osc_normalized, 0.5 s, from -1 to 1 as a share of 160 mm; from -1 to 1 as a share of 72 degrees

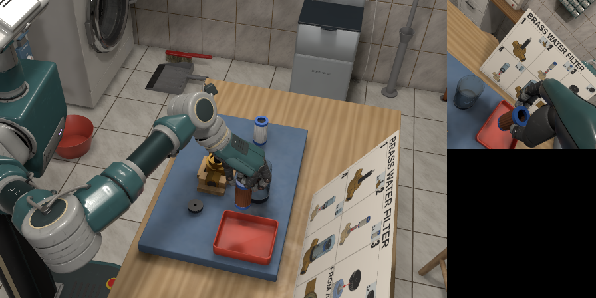R 572 -74 195, 0 0 -100, 100 2 0, 28, tips 15 24 124, 24 66 126, 6 68 125, -10 43 56, -22 42 51. Camera 628 -849 1061, -9 70 -70, 99 15 1

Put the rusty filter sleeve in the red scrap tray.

[0.077, -0.153, -0.250, 0.003, -0.005, -0.036, 0.72, 0.000, 0.000, 0.000, 0.000, 0.000, 0.000, 0.000, 0.000, 0.000, 0.000, 0.000, 0.000, 0.000, 0.000, 0.000]
